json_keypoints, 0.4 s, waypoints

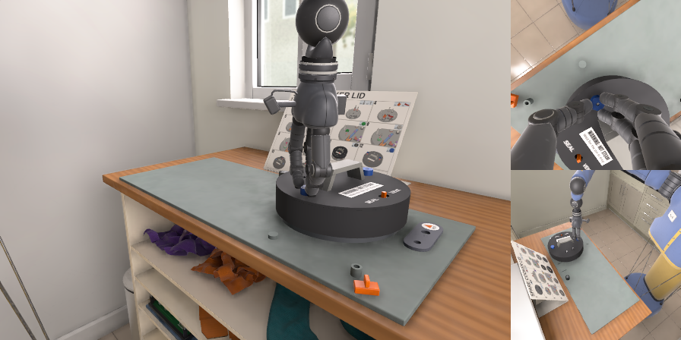R 691 -261 103, 5 12 -99, 33 93 13, 9, tips 0 -17 176, 15 15 177, -15 14 176. Base. Camera 362 -701 278, 43 86 -27, 89 -45 -1
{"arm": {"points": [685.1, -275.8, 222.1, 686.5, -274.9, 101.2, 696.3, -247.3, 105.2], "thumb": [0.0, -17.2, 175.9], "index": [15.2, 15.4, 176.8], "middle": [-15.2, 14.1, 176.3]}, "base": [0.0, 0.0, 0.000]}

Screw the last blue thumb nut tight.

{"arm": {"points": [672.8, -268.8, 221.5, 681.5, -263.9, 101.5, 698.7, -254.4, 104.8], "thumb": [0.0, -12.6, 174.0], "index": [15.2, 13.4, 176.8], "middle": [-15.2, 13.7, 176.7]}, "base": [0.1, 0.1, 0.000]}
